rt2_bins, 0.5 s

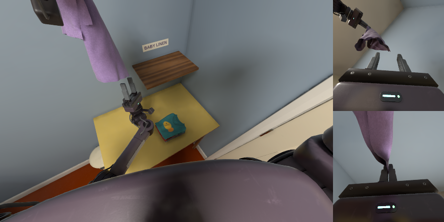R 472 117 891, 96 24 11, -25 95 16, 2. L 518 90 505, 32 5 95, 89 -37 -28, 50. Base. Camera 125 -13 841, 54 -10 -83, -18 -98 0

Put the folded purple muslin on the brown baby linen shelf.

0 128 128 128 128 128 128 245 137 126 150 124 126 114 139 128 128 128
